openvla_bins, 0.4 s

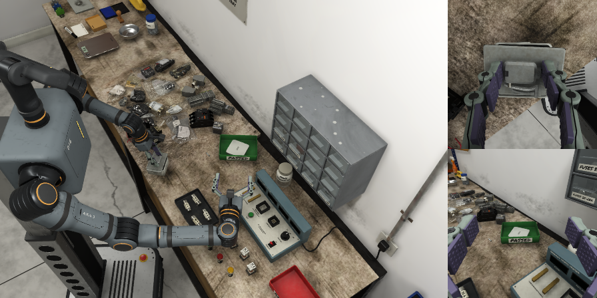R 36 98 1474, 11 -77 63, 99 9 -6, 101. L -291 40 1807, 32 62 72, -13 78 -61, 48. Camera 1524, -1 -61 -79

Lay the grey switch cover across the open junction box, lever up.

128 128 128 128 128 128 244 128 131 132 128 128 128 151
